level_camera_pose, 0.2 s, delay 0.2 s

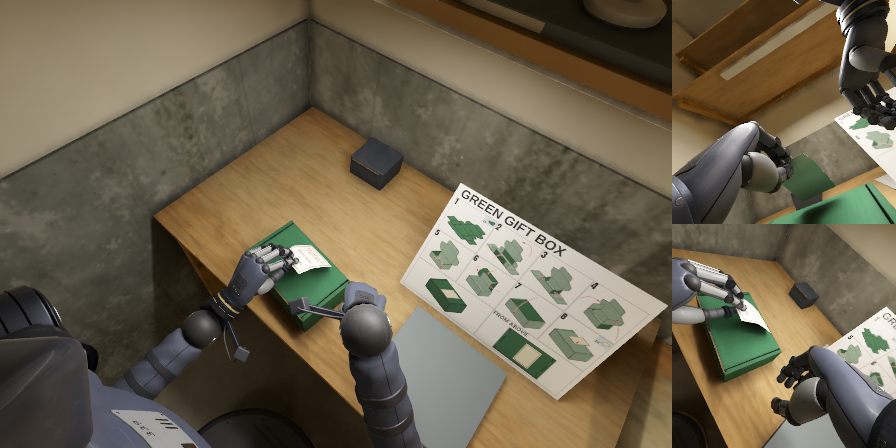R 45 707 255, -13 99 -7, 24 10 97, 21, tips 15 29 125, 21 65 126, 4 65 126, -13 65 122, -28 67 109. L -73 703 376, 72 34 60, -20 94 -29, 0, tips 15 -42 123, 22 -53 125, 4 -54 125, -12 -52 120, -27 -51 109. Base. Camera 1714, 3 83 56, 100 -3 0
R511677314487599493524510597021t500500500i500500500m500500500r500500500l500500500 L482676344572534560480594471000t500500500i500500500m500500500r500500500l500500500 B500500500

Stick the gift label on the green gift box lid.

R509677317488599492521510597021 L482678344571534561479594472000t501492497i499507497m500503499r500499500
